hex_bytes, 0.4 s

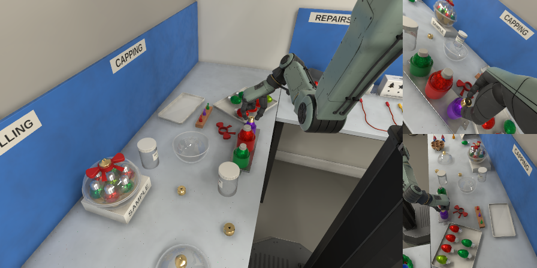R 211 614 845, 0 100 0, -100 0 8, 14, tips 20 33 149, 21 79 150, 8 53 77, -13 52 69. Base. Camera 713, -1 64 77, 100 1 0

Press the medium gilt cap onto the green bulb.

800800800800800800CE57F67F38017FC8118017FA7F685C8017ED859800800800
